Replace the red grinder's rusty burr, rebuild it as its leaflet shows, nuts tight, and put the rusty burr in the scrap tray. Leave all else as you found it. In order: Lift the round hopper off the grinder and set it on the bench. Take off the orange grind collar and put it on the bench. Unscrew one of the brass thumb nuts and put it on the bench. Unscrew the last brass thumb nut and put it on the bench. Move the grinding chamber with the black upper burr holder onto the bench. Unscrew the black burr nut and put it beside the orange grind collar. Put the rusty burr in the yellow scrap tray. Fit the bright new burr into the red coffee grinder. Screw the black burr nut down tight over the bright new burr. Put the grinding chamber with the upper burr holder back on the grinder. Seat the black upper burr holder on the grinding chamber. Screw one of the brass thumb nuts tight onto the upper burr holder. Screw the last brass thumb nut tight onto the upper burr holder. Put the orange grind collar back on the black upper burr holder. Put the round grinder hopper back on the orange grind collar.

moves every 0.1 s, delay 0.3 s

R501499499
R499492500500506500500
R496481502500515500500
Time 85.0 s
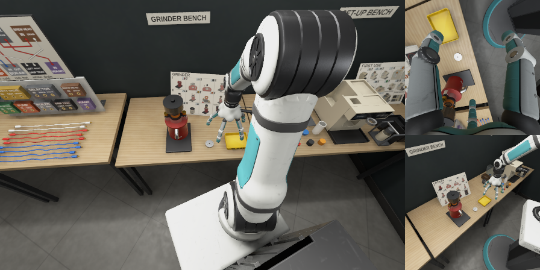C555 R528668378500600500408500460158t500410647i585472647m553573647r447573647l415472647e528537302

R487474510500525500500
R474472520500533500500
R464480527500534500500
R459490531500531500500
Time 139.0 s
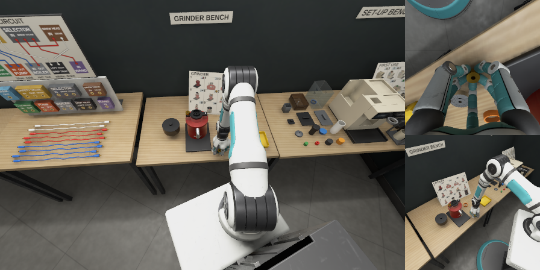C555 R527753394500600500483500599020t500481647i519493647m510515647r491513646l484494647e527594361

Rt500497500i503499500m502503500r498502500l497499500
Rt500492500i507498500m505506500r495507500l491498500
Rt500491500i509498500m507508500r495507500l489497500
Rt500491500i508498500m506507500l489498500
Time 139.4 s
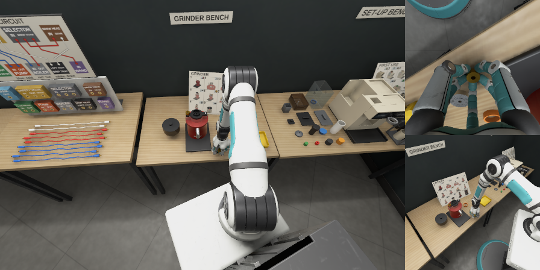C555 R527753394500600500483500599022t500480647i520493647m511516647r490515646l483493647e527594361

R501498498i506499500m505506500l492498500
R501487498500501500500t500498500i502500500m502502500l497500500
R500473499500504500500t500502499i497501499m498497499r502497499l503501499
R499458500500516500500t500508498i490503497m493491497r505492496l511503497
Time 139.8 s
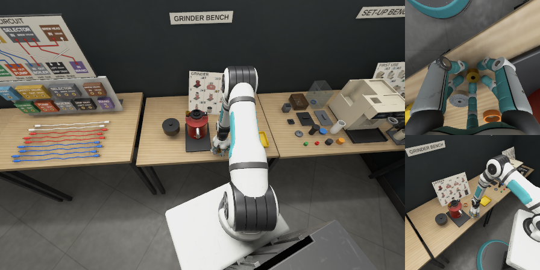C555 R527753394500600500483500599040t500471646i528491646m517523646r485521646l473491646e527594361

R497449501500529500500t500501501i499500501m499499501r501499501l501500501
R495445504500537500500t500502501i498500501m499499501l501500501
R492445506500541500500t500498501i502499501m501502501r498503501l498499501
R487446508499544500500t500504499i494502498m496495498r503495498l506502498
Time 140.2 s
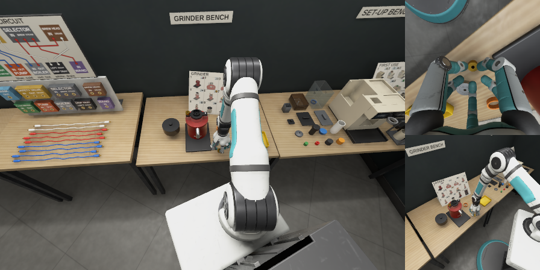C555 R527739394500600500500500600032t500474645i524492645m514520645r488517644l476492645e527585357

R483448511499545500500t500501500i500500501m500500501r499501500l500500501
R479453515500546500500i500501500m500499500r500499500l500501500
R476458517500547500500t500504499i495502498m497496498r503496498l505502498
R472464519500546501500t500499500i501500500m500501500r499501500l499500500
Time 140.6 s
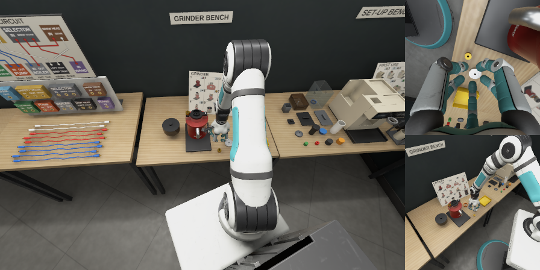C555 R522716398500600500559500581031t500474646i523492645m514519645r488517645l477492645e525567347

R469470522500545501500t500503499i496501499m497496499r502498499l504501499
R465476525500544500500t500499500i502499501m502502501r498503501l498499501
R462480527500544500500t500503499i496501499m498497499r502497499l504501499
R459485529500544500500t500499502i502499502m502503502r497503502l497499502
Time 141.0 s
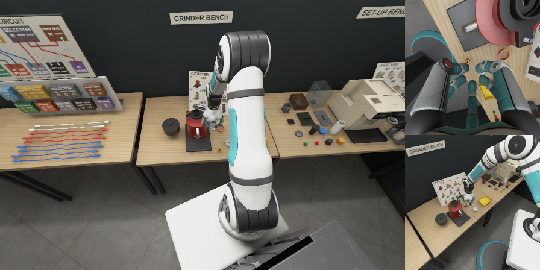C555 R511699406500600500597500524029t500476646i522493645m513518645r488517645l478493645e520559339

R457489530500543501500t500499501l498499501
R456495530500539501500m502503501
R458500530501535500500i501500500
R469506522501530500500r500501500
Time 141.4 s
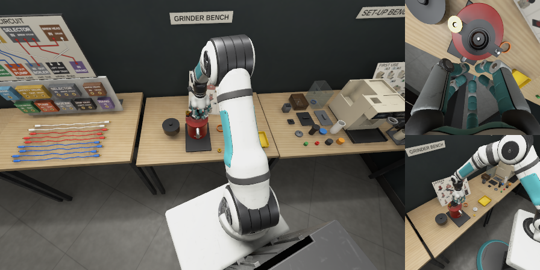C555 R494691418501600500591499459029t500476646i521493646m513518646r487517646l479493646e513562341

R482511513501525500500
R493508505500516501500
hold
hold
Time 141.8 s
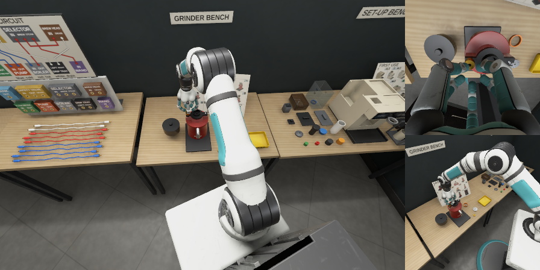C555 R478692429501600500561499421033t500476646i523493647m514520646r485519647l477492646e506573347

R501499499501500500500
hold
hold
hold
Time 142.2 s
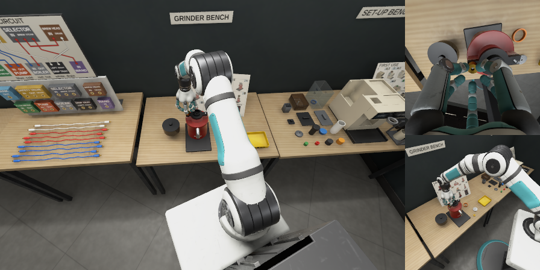C555 R477694430500600500553500415033t500476646i523493646m514520646r486520647l477492646e504576349

R502507500
R502515500
R502517499
R501513499t500501500i499500500m499499500r501499500l501500500
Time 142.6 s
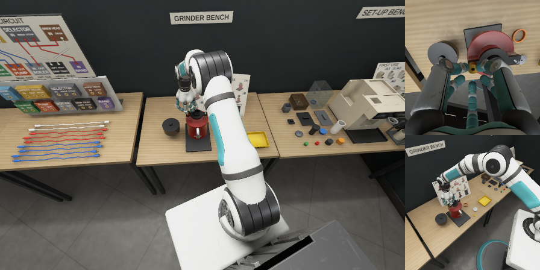C555 R477694431500600500553500415033t500476646i523493646m514520646r486520647l477492646e504576349

R501507499t500505500i496501500m497496500r503496500l504501500
R501503499t500504500m495493500l507503500
Rt500504500i495502500m498496500r503496500l504502500
Rt500504500i495502500m497496500r503496500l504502500
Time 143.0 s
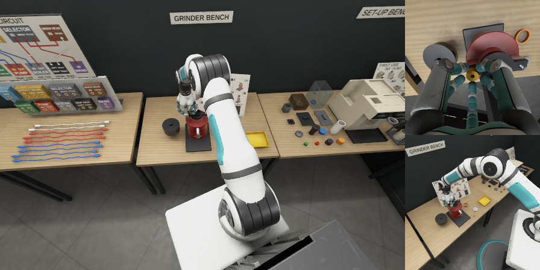C555 R477701430500600500553500415032t500476646i523493646m514519646r486519647l477492646e504579351

Rt500504500i499500500m500499500r503496500l500499500
Rt500502499i496501498m497496498r503497498l504501498
Rt500505496i490503494m494491494r506492494l510503494
Rt500509494i485505491m491487491r509488491l515505492
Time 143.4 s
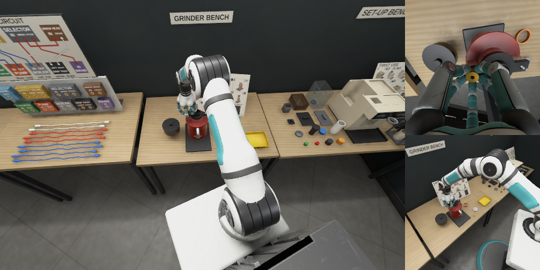C555 R477701431500600500553500415022t500481647i519494647m511515647r489515647l482494647e503580351

Rt500510494i485505491r509488491
Rt500509495
Rt500506497i490503495m494492495r506493495l509503495
hold
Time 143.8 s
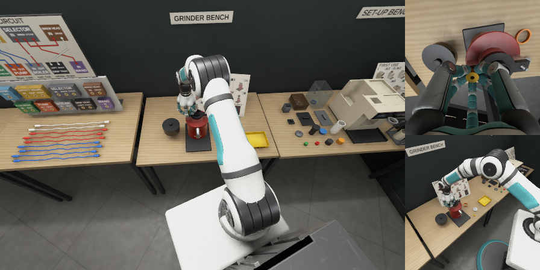C555 R477702430500600500553500415019t500482646i518494646m510514646r489514646l483495646e503580351

hold
R500497500
hold
hold
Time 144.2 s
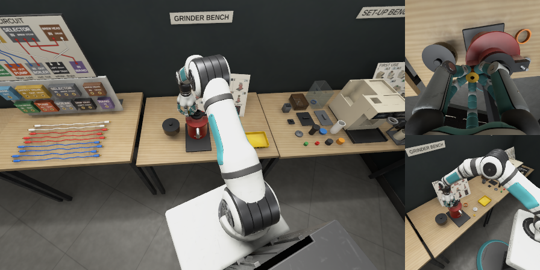C555 R477702430500600500553500415020t500482646i518494646m510514646r489514646l483495646e504580351

Rt500507497i488504494m493490494r508491494l511502495
R501498500500496500500t500511494i483505490m490486490r511486490l517504491
R501498500500490500500t500512494i481506489m489484489r512485489l518505490
R501497500500478500500
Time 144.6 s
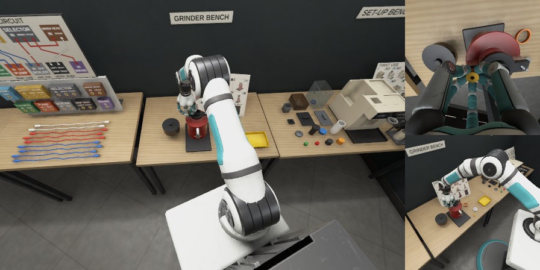C555 R477702430500600500553500415020t500482646i518494646m510514646r489514646l483495646e503580351

R501497500500463501500
R501497500500452501500l518505489
R500498499500448500500r513486489
R500498499500448500500
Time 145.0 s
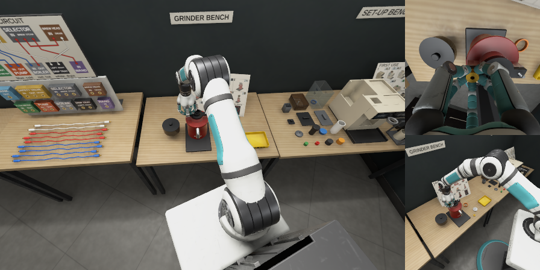C555 R477702431501600500572499431019t500482646i518495646m509515646r489514646l483495646e503580351

R501497499500449501500
R501497499500449501500
R501497499500448501500
R501497499500448500500
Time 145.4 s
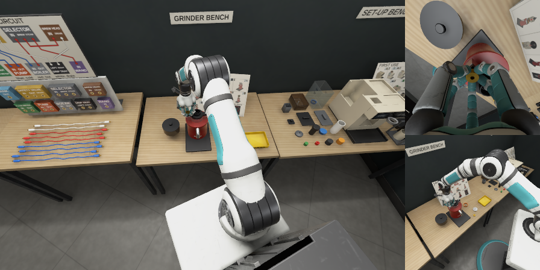C555 R477702431501600500600499500019t500482646i517495646m509514646r489514646l483495646e503580351

R500498499500448500500
R500498499500448500500t500510494i483504490m492485490r514490490l516506490
R501498499500448501500t500509495i485503492m494486492r513491492l514505492
R501498499500449501500t500510494i483504490m492485490r513489490l516505490
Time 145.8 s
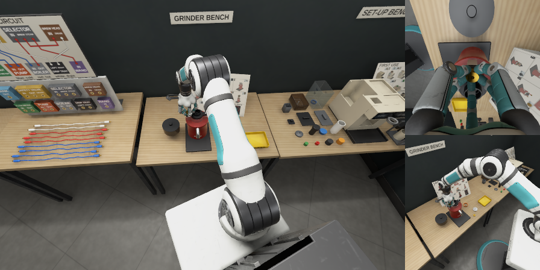C555 R477701430501600500572499570019t500482646i517495646m509514646r488512646l483494646e504580351

R501498499500449500500t500512493i481505489m490484489r514487489l518505489
R500498499500448500500
R500497499499448500500
R501498499500448500500
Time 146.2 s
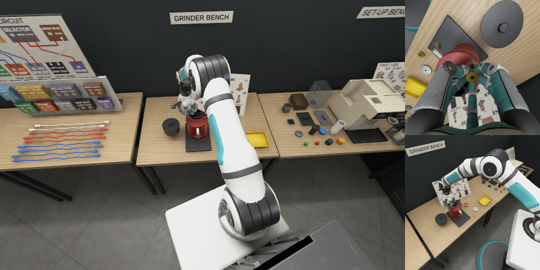C555 R477701431500600500502500600019t500482646i517494646m510513646r490514646l483495646e504580351

R501498499500448500500
R501497499500449500500
R501497499500449500500
R501498499500448500500
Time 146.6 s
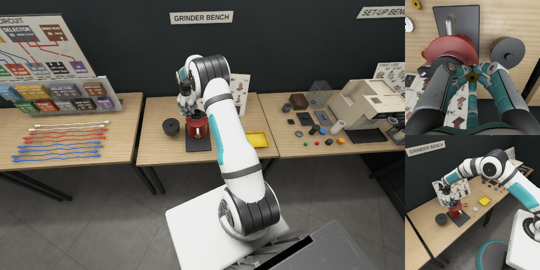C555 R477701431500600500431500572019t500482646i517494646m510513646r490514646l483495646e504580351

R501498499500448500500i481507488m489485488r513487489l518503489
R501497499500449500500
R501497499500449500500
R501497499500448500500
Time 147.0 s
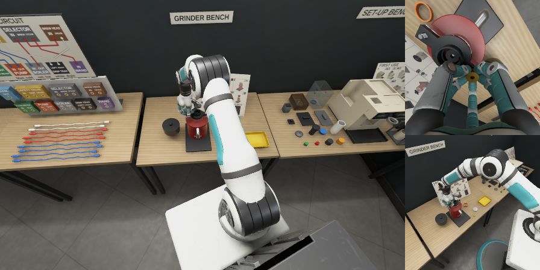C555 R477701431500600500400500503019t500482646i517494646m510513646r490514646l483495646e504580351

R501497499500455500500
R501497499500474500500
hold
hold
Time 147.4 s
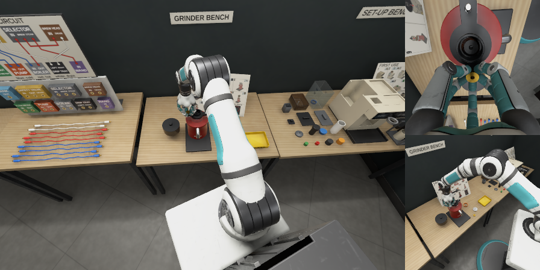C555 R477701430500600500426500433019t500482646i518494646m510514646r490514646l483495646e504580351

R501497500500499501500t500511494i483506489m490486490r511488490l516503491
Rt500505497i492503496m495493496r505494496l508501496
R501494499501503500500t500499500i499500500m500499500r500500501l499500500
R501492499501512500500i500499500m501500500r500501500
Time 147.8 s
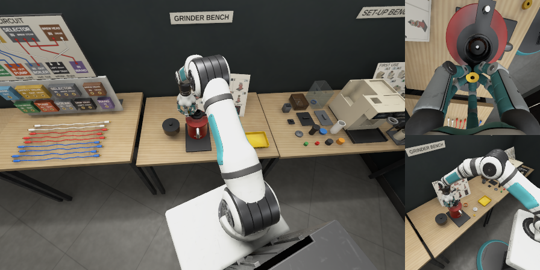C555 R477701430501600500436500423019t500482646i518494646m510514646r490514646l483495646e503580351

R501491500500529500500i500500499m500500499
R501493499500543500500t500499500i500500499m500501499r500501499l500499500
R501496499500550500500t500498500i502500500m500501499r499501500l499499500
R501498499499551500500t500495500i505499500m503505500r496505500l495498500
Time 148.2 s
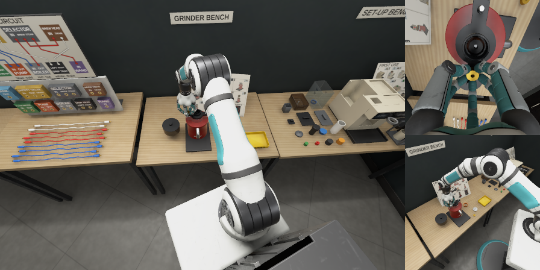C555 R477700431500600500427500432023t500481646i519493647m512515647r489515647l481495646e504579350

R501499499499551500500
R501500499500551500500l496498500
R501500499500552500500t500498501m501502501
R501499499500552500500l498499501
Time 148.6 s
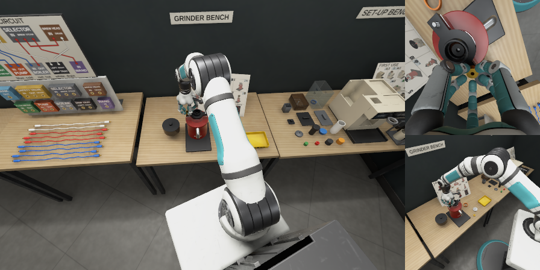C555 R477698431500600500400500499028t500477646i521493646m513517646r488518646l479494646e504579350

R501499499500551500500i501500500
R501499499500551500500
R501499500500551500500
R501499500501551500500t500502499i499500500m498498499r500499500l502501499
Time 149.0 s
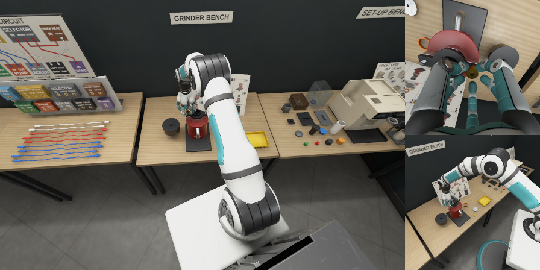C555 R477698431500600499428501570034t500475647i523492646m515520647r486520646l476492646e504579350

R501499499501552500500t500505498i494502498m495494497r503495498l507503497
R501499499500552500500t500501500i499500500m499499500r500499500l501501500
R501499499500551500500t500499501m501502501r499501501
R501499499500551500500m502503501r499502501
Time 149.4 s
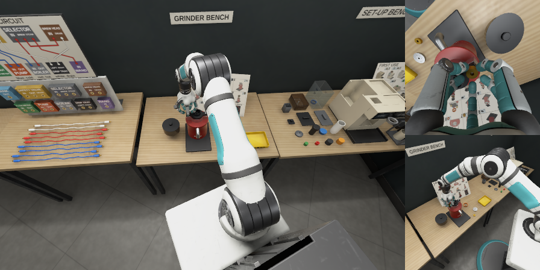C555 R477698431500600500497500600033t500476646i524493646m514519646r486520646l477492646e504579350

R501499499500551500500
R501499499500551500500
R501499499501551500500
R501499499501552500500
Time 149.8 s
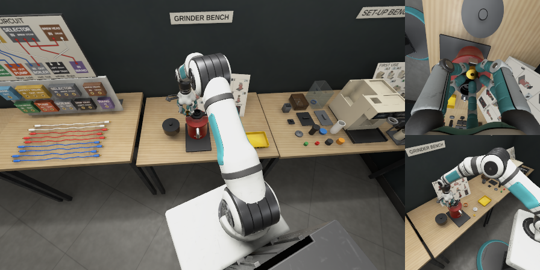C555 R477698431500600500568500573032t500476647i522493646m514519646r486519646l477493646e504579350

R501498499500552501500
R501498500500551501500
R502499500500551500500
R501503499500551500500
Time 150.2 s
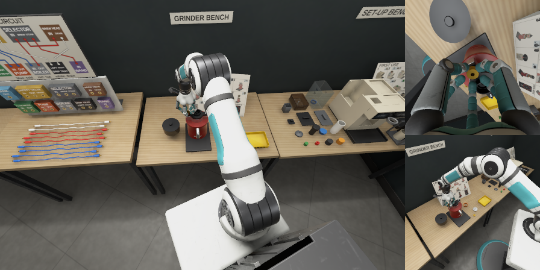C555 R477698431500600500600500504032t500476647i523493646m514520646r486519646l477493647e504578350

R501506499500551500500
R501506499500538500500
R501504499500520500500t500501500l501500500
Rt500505500i497501500m498497500r502497500l504501500
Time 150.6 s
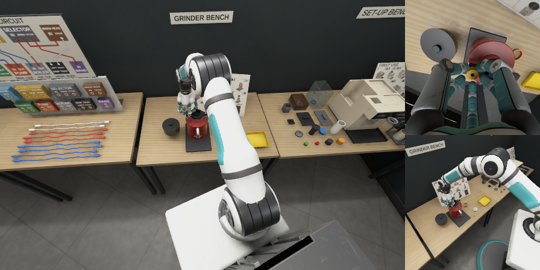C555 R477699431500600500574500433032t500476647i523493646m514520646r486519646l477493647e504579350

R501499499500498500500t500506500i496501500m498496500l505501500
R501499499500494500500t500506500m498496500r503496500l505501500
R501499500500491500500t500505500i496501500m497496500r503496500l505501500
R501499499500477500500t500500499i496501500m497496500r503496500l501500499
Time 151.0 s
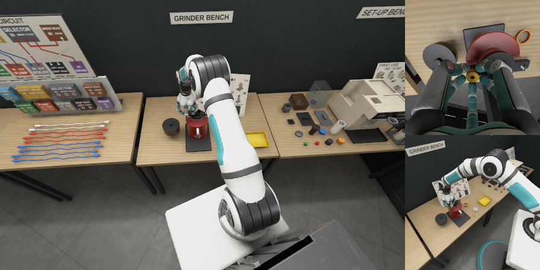C555 R477701431500600500554500416029t500479647i522493646m513519646r487518646l479493647e504580351

R501499499500460500500i496501500m500500499r500499500l500500499
R501499499500451500500t500505498i498501499m498497498r502497498l505502498
R501500499500449500500t500510497i492503495m495492495r506493495l511505495
R501500499500449500500t500513495i486504492m492487493r510488492l516506492
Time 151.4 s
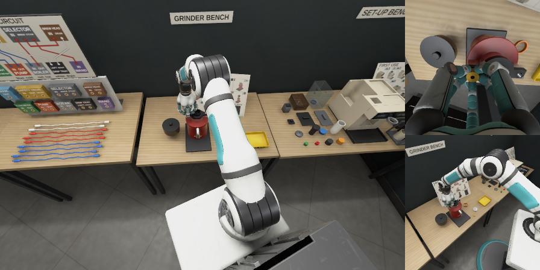C555 R477701431500600500575500433022t500481647i518494647m511516647r488515647l482493647e504580351

R501499499500449501500t500512494i485503491m490486491r511487491l516506491
R502499500500448501500
R502499500500448500500
R501499500500449500500i486502492r510488491
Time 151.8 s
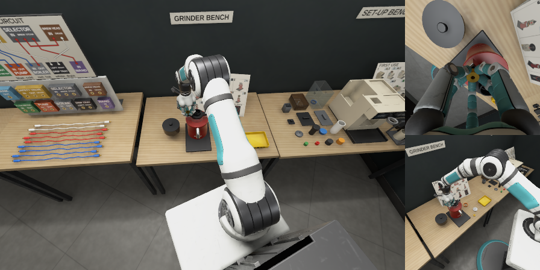C555 R477701431500600500600500504020t500484647i518496646m511516646r489514646l483494647e504580351

R501499500500449500500
R501499500500448500500
R501499500500448500500
R501499500500449501500
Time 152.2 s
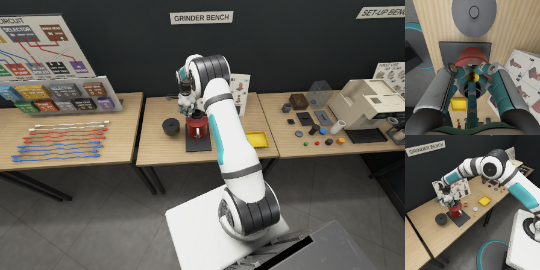C555 R477701431500600500569500572019t500484647i517496646m510515646r489514646l483494647e504580351

R501499500500449501500t500512493i486502493r510489492
R501499500501448500500
R500499500501448500500
R500499500500448500500
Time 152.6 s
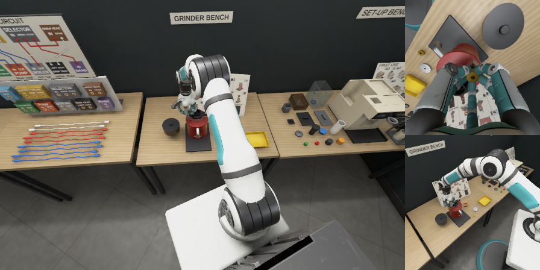C555 R477701431500600499498501600019t500483647i518496646m510515646r489514646l483494647e504580351

R500499500500449500500
R500499500500449500500
R500499500500448500500
R500499499500448500500
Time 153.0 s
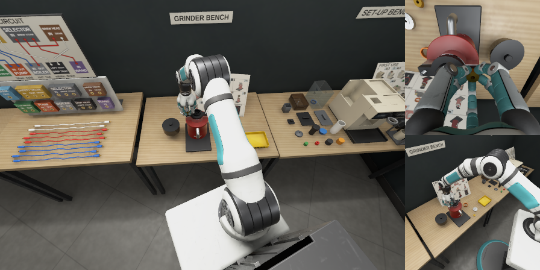C555 R477701431500600500428500570019t500483647i518495646m511515646r489514646l483494646e503580351

R500499499500449500500
R500499499500449500500
R500499499500448501500m489488491r510490493l515507491
R500499499500448501500
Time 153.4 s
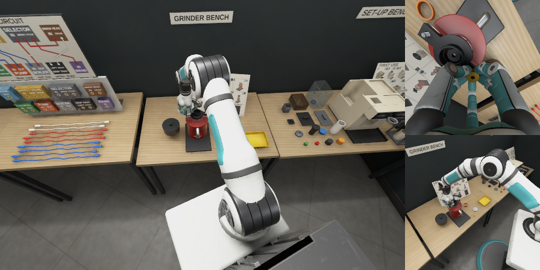C555 R477701431501600500400501500019t500483647i518495646m511515646r489514646l483494647e503580351

R500499499500458500500
R500499499500479500500
R501499499500494500500
hold
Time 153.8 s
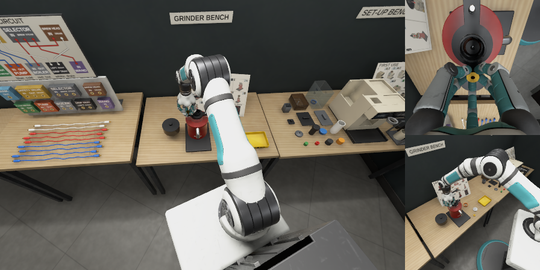C555 R477701431500600500428500431019t500484647i518495646m510515646r489514646l483494646e503580351

hold
hold
hold
R500500498
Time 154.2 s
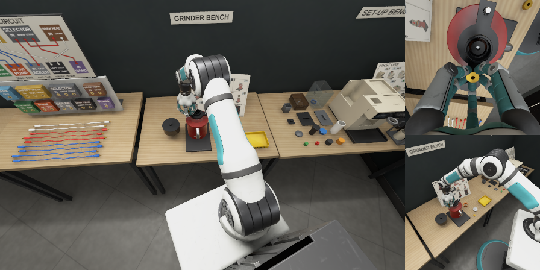C555 R477701431500600500436500423019t500484646i518495646m510515646r489514646l483494646e504580351

Rt501513493i487502493r511490492l516506491
hold
hold
R501499498500499500500t500507496i493501496m493493495r506494496l509504495
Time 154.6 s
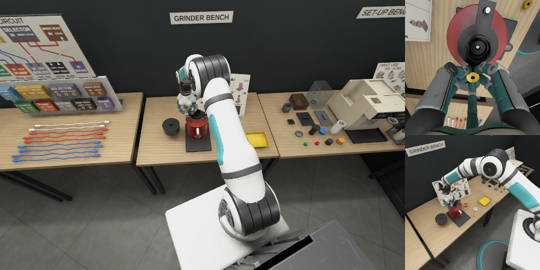C555 R477701431500600500436500423019t500484647i518495646m510515646r489514646l483494646e503580351

Rt500501500i499500500m499499500r500499500l501500500
R501497498500503500500t500499500i501500500m500501500r500501500l499500500
R501495498500512500500m500501500r500501500
R501494499500528500500t500500499i501500499m500501499l500500499
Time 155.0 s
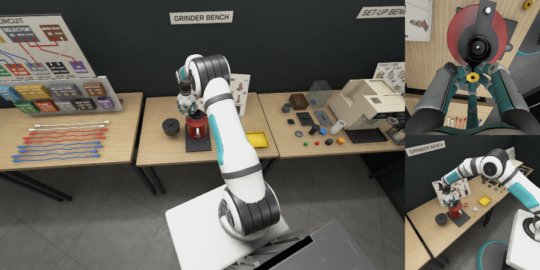C555 R477701431500600500437500423020t500483647i518495646m511516646r489514646l483494647e504580351

R501493499500543500500t500500499m501501499r499501499l500500499
R501495499500550500500t500497499i504498500m503503499r497503499l496499499
R501498499500551500500t500493499i506497501m504504501r496505500l494498500
R500499500500552500500t500494500i504498501m503503501r497504501
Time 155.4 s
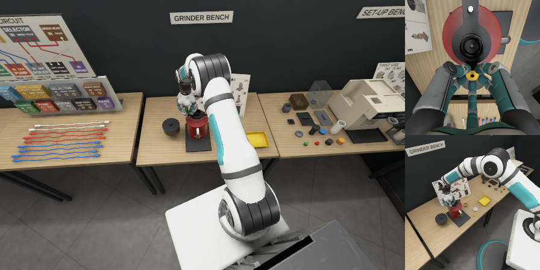C555 R477699430500600500417500445024t500480647i519495646m511517646r488516647l481494647e504579350

R501499500500552500500t500497500l497499500
R501499499500551500500r500501500l499500500
R501499499500551500500
R501499500500551500500
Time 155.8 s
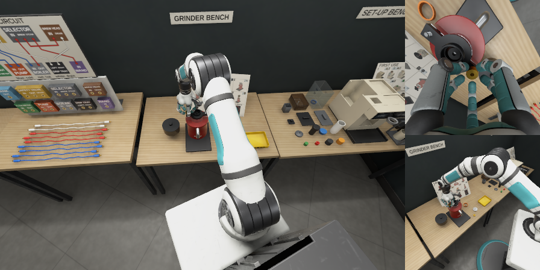C555 R477698431500600500402500519034t500474646i524493647m515520647r485520647l476492646e504579350

R501499500500551500500
R501499499501552500500
R501499499501552500500i498500500m499499500r501499500l501500500
R501499499500551501500t500504499i494502498m496495498r504495498l506502498
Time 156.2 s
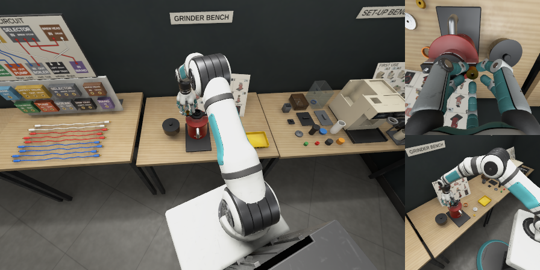C555 R477698431500600499443501582035t500474646i524493647m515520647r485520646l476492646e504579350

R501499499500551501500t500502500i499500500m499499500r501499500l501501500
R501499499500551500500t500503499i496501498m497496498r502497498l504501498
R501499499500551500500t500499501i502499501m501502501r499502501l498500501
R501499499500551500500
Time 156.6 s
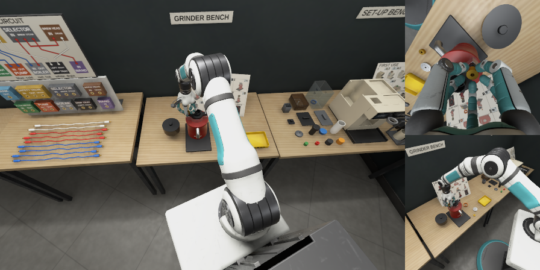C555 R477698431500600500517500599030t500476646i521493646m513518646r487518646l478493646e504579350

R501499500500552500500
R501499500500552500500
R501499499500551500500
R501499499501551500500
